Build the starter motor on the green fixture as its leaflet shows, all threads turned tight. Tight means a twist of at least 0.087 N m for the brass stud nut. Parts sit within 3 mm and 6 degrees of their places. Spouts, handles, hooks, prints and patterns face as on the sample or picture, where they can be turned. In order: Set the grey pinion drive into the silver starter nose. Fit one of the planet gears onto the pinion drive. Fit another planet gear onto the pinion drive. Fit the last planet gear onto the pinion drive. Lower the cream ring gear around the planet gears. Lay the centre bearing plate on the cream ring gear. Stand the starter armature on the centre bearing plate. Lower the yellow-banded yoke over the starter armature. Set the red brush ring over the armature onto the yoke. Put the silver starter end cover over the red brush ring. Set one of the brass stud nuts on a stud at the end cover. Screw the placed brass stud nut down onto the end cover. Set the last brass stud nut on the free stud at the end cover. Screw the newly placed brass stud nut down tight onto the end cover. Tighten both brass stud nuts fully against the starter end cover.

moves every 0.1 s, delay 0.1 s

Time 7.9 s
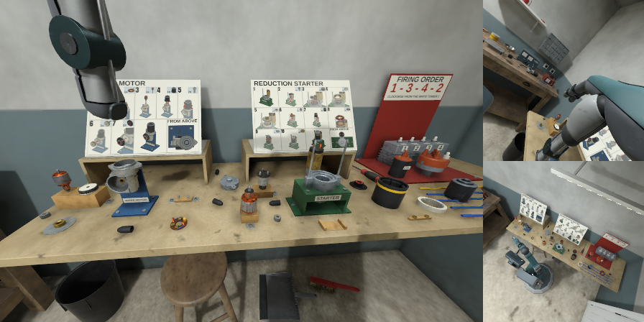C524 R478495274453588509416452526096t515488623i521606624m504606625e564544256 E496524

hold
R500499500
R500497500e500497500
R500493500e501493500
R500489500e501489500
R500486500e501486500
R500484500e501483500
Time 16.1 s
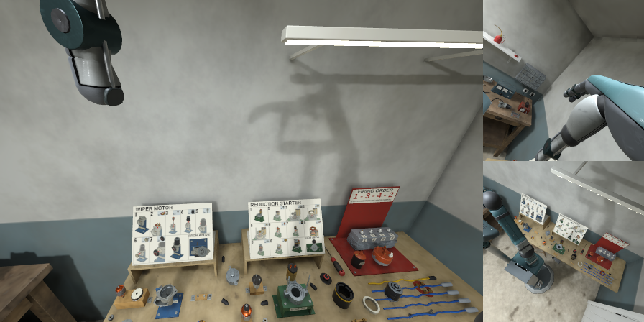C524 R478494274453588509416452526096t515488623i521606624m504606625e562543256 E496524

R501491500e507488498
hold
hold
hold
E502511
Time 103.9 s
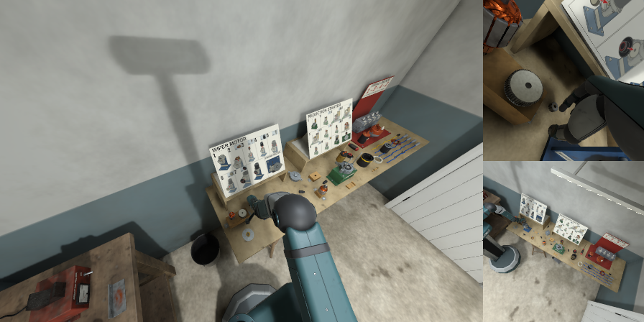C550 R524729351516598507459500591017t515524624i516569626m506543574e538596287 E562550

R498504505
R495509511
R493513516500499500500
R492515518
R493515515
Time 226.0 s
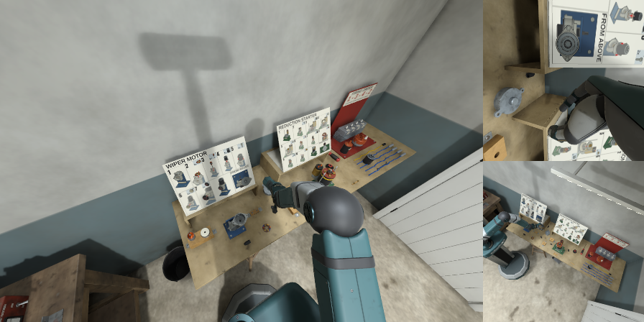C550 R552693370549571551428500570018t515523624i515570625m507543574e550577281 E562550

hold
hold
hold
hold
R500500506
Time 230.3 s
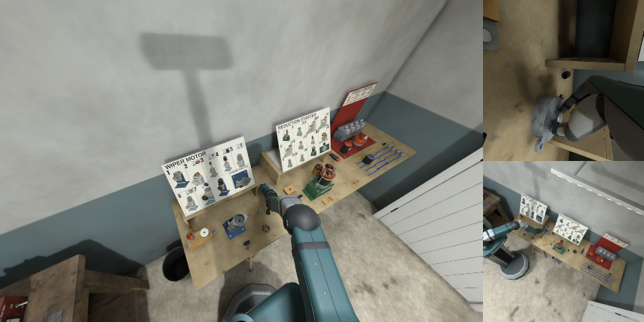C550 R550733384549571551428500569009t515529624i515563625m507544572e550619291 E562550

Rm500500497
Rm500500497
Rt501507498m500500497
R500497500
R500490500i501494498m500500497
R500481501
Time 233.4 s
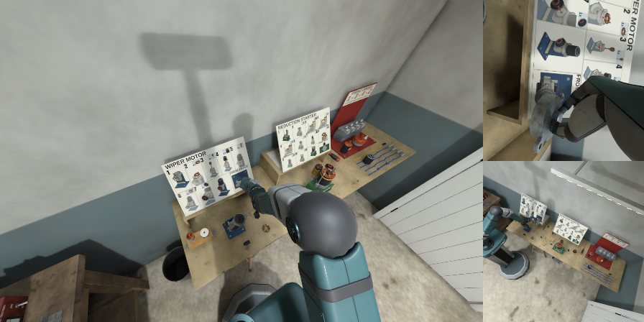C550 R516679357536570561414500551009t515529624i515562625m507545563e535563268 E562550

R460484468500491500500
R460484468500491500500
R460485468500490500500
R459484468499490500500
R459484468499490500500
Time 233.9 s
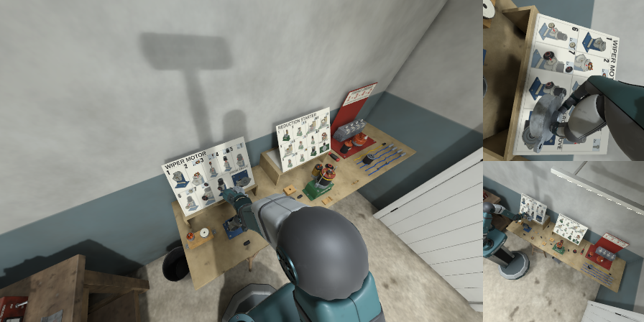C550 R496671341526570567407500536009t515529624i515562625m507545563e528554257 E562550

R462485469500491500500
R466487472500491500500
R471489477500493500500
R479491483500495500500
R487495489500497500500
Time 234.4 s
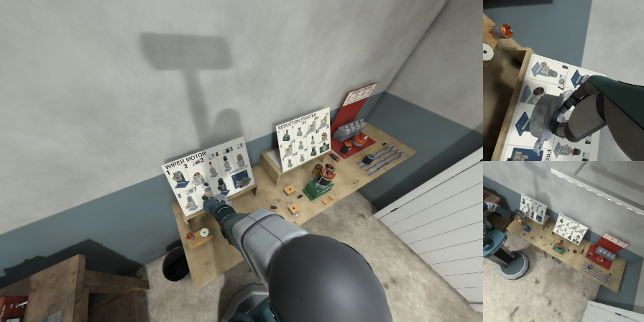C550 R479664327516570570402500522009t515529624i515562625m507545563e525549248 E562550

hold
R498499499
hold
hold
hold
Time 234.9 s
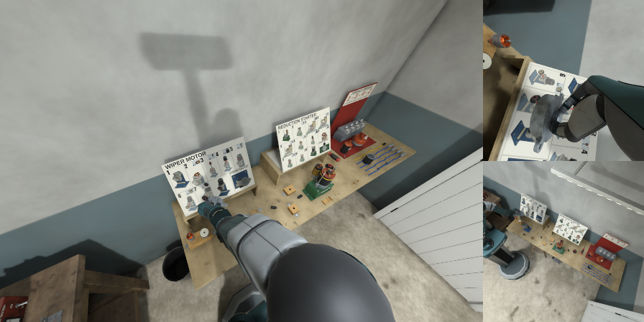C550 R476663325514570570402500520009t515529624i515562625m507545563e525549247 E562550

hold
R499500499500500500500
hold
hold
hold
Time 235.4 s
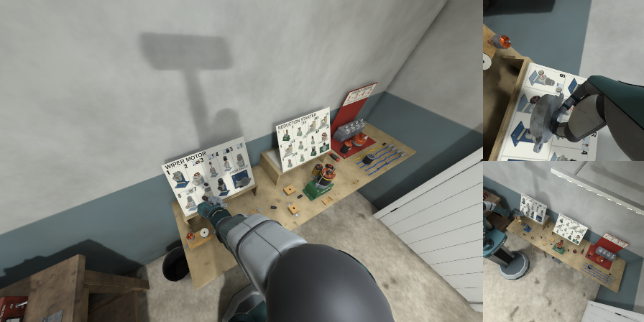C550 R476664325514570570402500520009t515529624i515562625m507545563e524549247 E562550

B501500500
B504500500
B509500500
B515500500
B520500500
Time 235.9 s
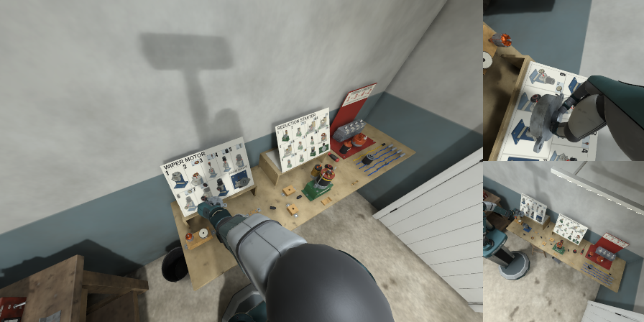C550 R476664325514570570402500520009t515529624i515562625m507545563e525549247 E562550

B525500500
B530500500
B535500500
B539500500
R501499500 B544500501
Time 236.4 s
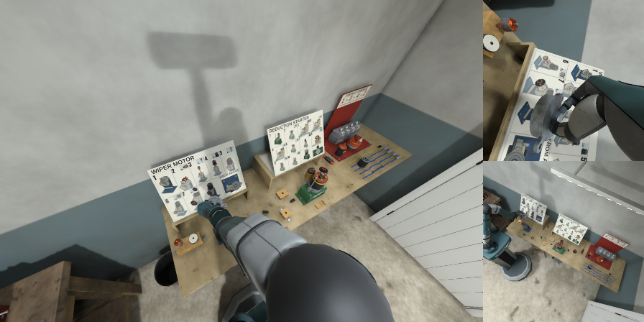C550 R476664325514570570402500520009t515529624i515562625m507545563e525549247 E562550

B548500501
B552500501
B555500500
B559500500
B563500500
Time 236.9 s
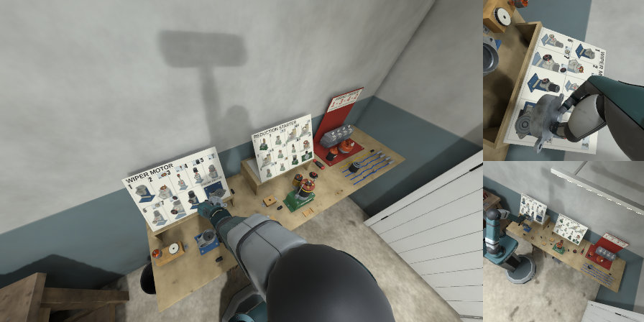C550 R476663325514570570402500520009t515529624i515562625m507545563e525549247 E562550

B566500500
B568500500
B571500501
B572500501
B575500501
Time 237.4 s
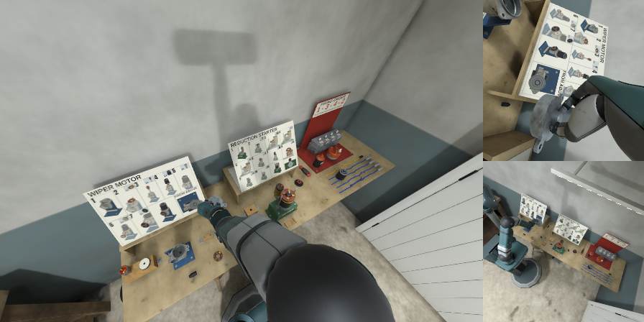C550 R476663325514570570402500520009t515529624i515562625m507545563e525549247 E562550

B576500500
B578500500
B577500500
B578500501
B579500501
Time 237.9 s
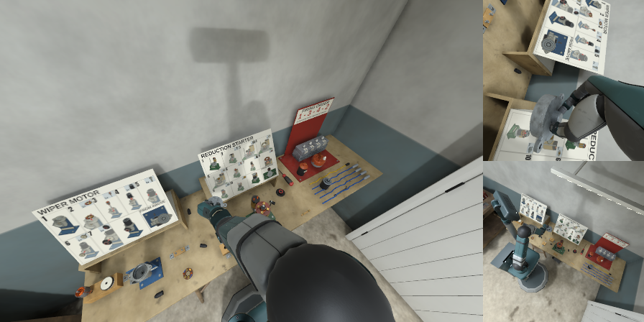C550 R476663325514570570402500520009t515529624i515562625m507545563e525549247 E562550

B579500501
B578500500
B576500500
B575500500
B574500501
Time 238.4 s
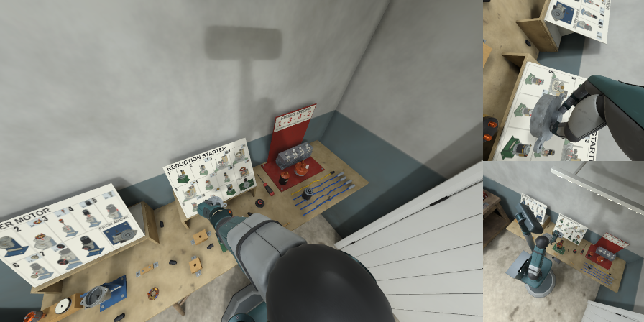C550 R476663325514570570402500520009t515529624i515562625m507545563e525549247 E562550

Rt501516495i502487496 B573500501
B571500500
B567500500
B564500500
B562500501
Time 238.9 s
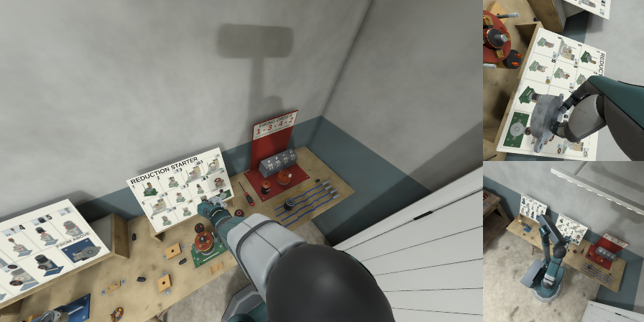C550 R476663325514570570402500520009t515530624i515563625m507545563e525549247 E562550

B558500500
B554500500
B550500500
B546500501
B543500501
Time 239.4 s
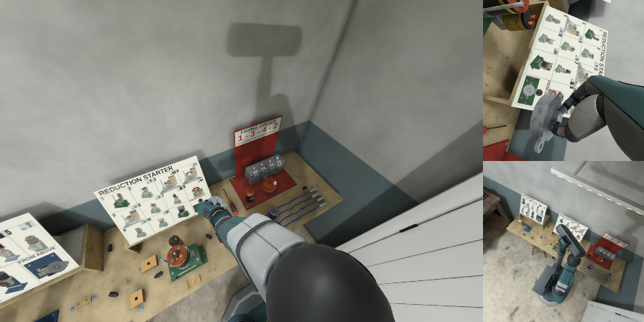C550 R476663325514570570402500520009t515530624i515563625m507545563e524549247 E562550

B538500500
B533500500
B528500500
B523500500
B519500500
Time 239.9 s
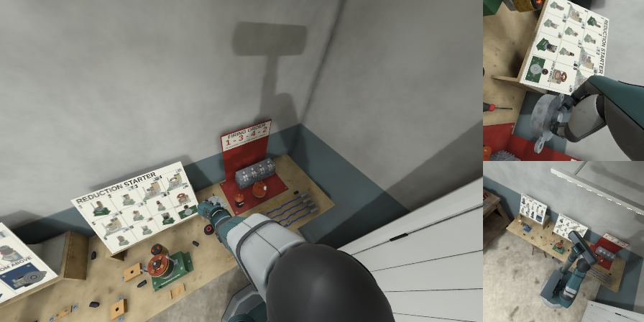C550 R476663325514570570402500520009t515530624i515563625m507545563e524549247 E562550

B513500500
B508500500
B503500501
B501500508
B500500521
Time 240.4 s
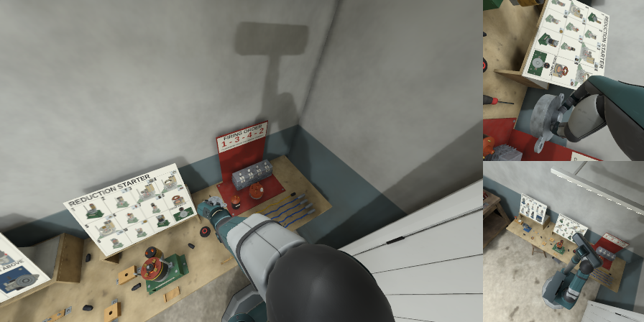C550 R476663325514570570402500520009t515530624i515563625m507545563e524549247 E562550

B500500536
R499500499 B500500549
B500500560
R499499499500500500500 B500500569
B500500575
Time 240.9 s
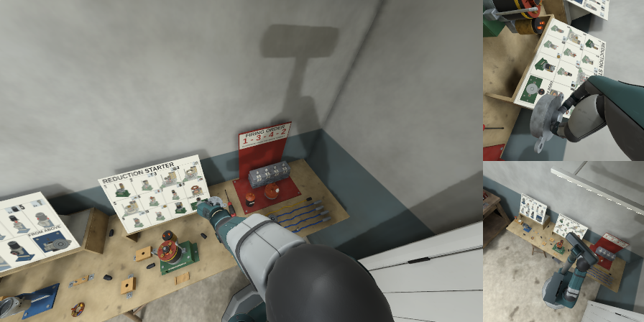C550 R476663325514570570402500520009t515530624i515563625m507545563e524549247 E562550

B500500577
B500500577
R500500500 B500500575
B500500570
B500500562
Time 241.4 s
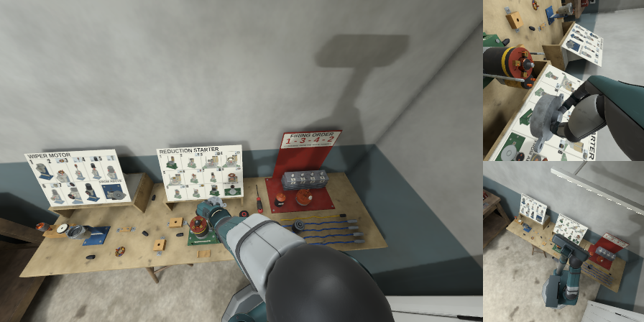C550 R476663325514570570402500520009t515530624i515563625m507545563e524549247 E562550

B500500551
B500500539
R501499500 B500500525
hold
R502500500
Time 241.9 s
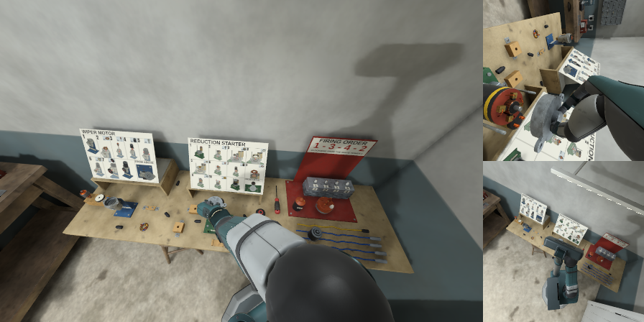C550 R476663325514570570402500520009t515530624i515563625m507545563e525549247 E562550

hold
hold
hold
R500507500
R500515500
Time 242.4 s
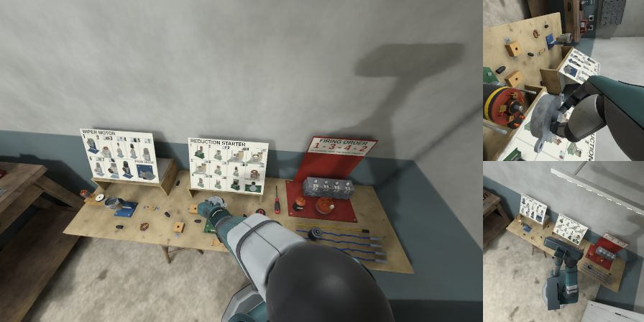C550 R476664325514570570402500520009t515530624i515563625m507545563e524550248 E562550

R499524501
R499528501
R499526500
R500519499
R500510499
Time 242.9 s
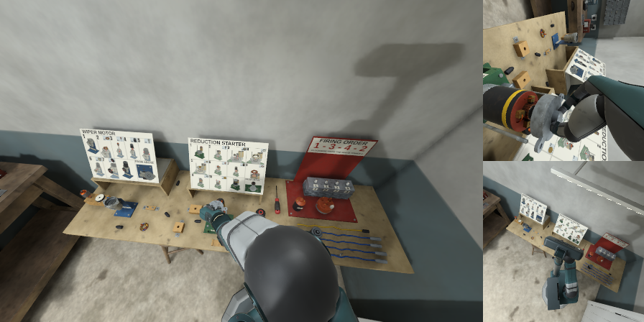C550 R476677325514570570402500520009t515530624i515563625m507545563e519557255 E562550

hold
hold
hold
R501501499499501500500
R502503499498501501500
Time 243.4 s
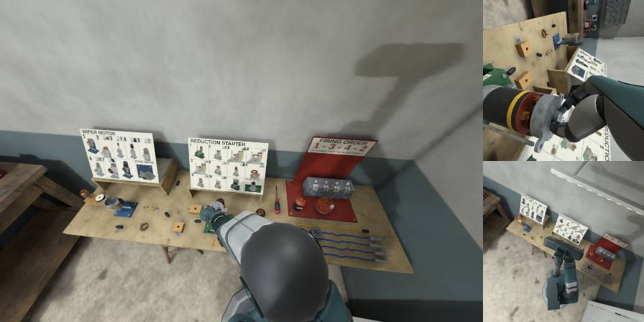C550 R476678325514571569402500520009t515530624i515563625m507545563e519558255 E562550

R502504500
R501505500
R500506500500500500500
R500506500
R500506500
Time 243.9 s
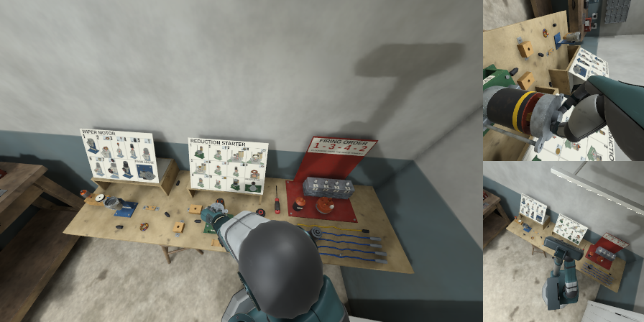C550 R476681325514571569402500521009t515530624i515563625m507545563e518560257 E562550

R501506499
R501506499
R500506499
R500504500
hold
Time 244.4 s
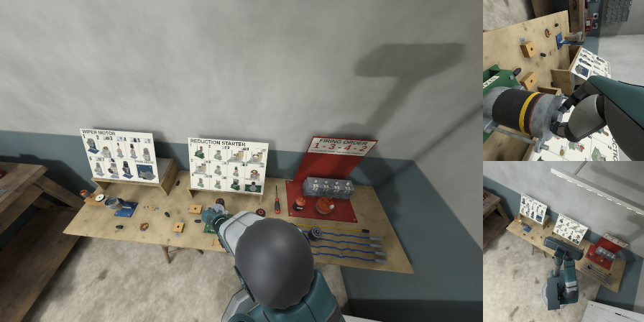C550 R476684325514571569402500521009t514530624i515563625m507545563e517562259 E562550

hold
Rt502512497i502490498
Rt501504499i501497499
Rt500499500i500501500
Rt500497500i500503500
Rt500496500i500503500
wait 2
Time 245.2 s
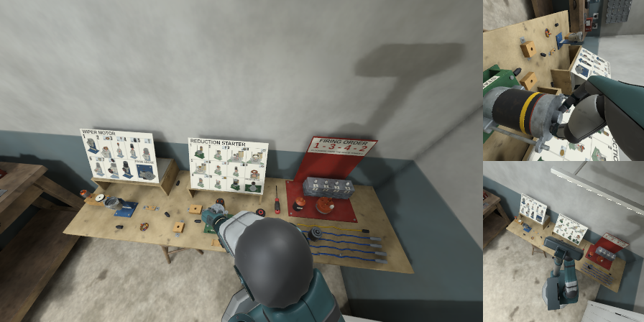C550 R476684325514571569402500521014t514526624i515566625m507545563e517562259 E562550

hold
Ri500501500
hold
R500499500i500502500
R500493500
R500486500m500500502
R500479499m500499506
R500474499m500498507
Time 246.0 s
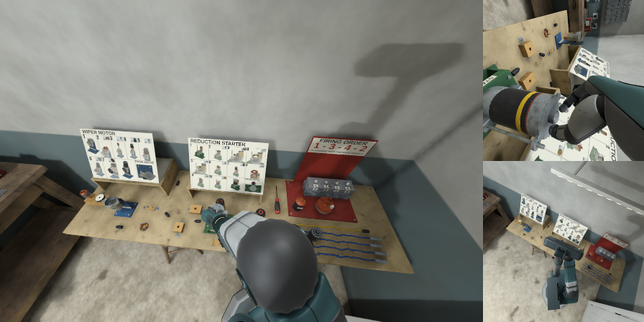C550 R476680325514571569402500521016t514525624i515569625m507544564e519558256 E562550

R499476499m499499507
R499481499m499500505
R499490500m500500502
R500496500m500501502
hold
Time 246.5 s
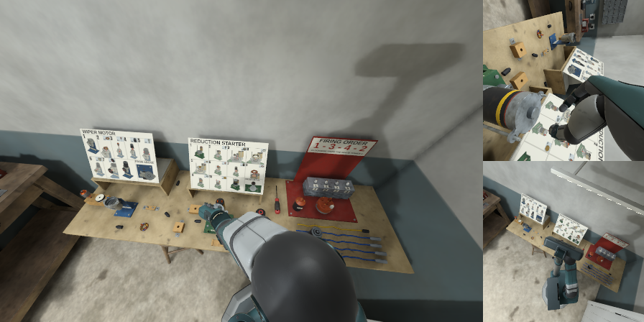C550 R476671325514571569402500521016t514525624i515569625m506543572e521553251 E562550

hold
R508501502499502500500t501504500i500495500m500500501
R516502504498504500500
R528504506497507501500t501501500i500498500
R538505508497510501500t500503500i500496499
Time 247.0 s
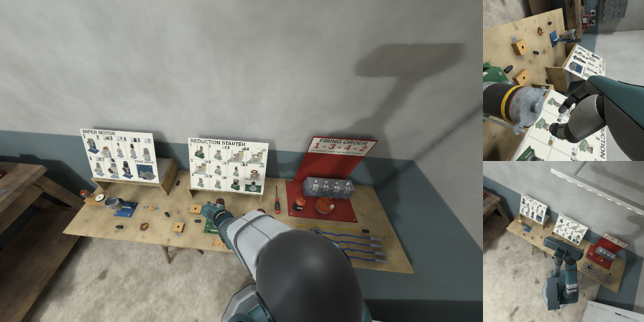C550 R482672326518573566403500526011t515528624i516565625m506543574e524553252 E562550

R547506510496512502500t500501501i500499500
R552508511495514502500t500504499i500495499m500500499
R555508512495515502500t500499500i500501500m500500501
R556508513495515502500t500499500
R556508513495516502500m500500501
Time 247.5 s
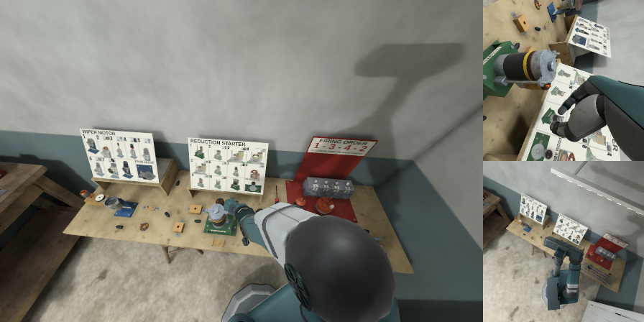C550 R508676332529579554413499549009t515530624i516564625m506543575e533552257 E562550

R556508512496516502500
R556508512496516503500
R556508512496516503500
R556507512496516503500
R557507512496517504500
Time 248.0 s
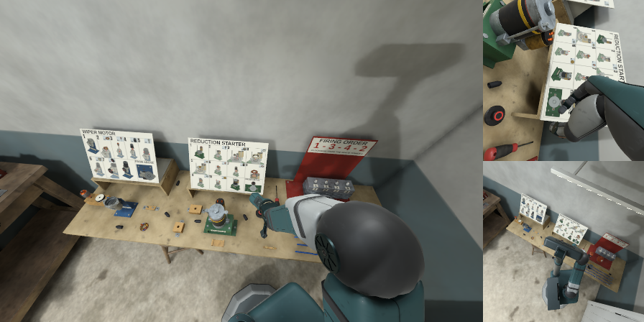C550 R536680337538585537430500571010t515529624i516564625m506543575e545554262 E562550

R557507513497517504500
R557508512497516504500
R557508512497516504500
R557508511497516504500
R557508511498516504500
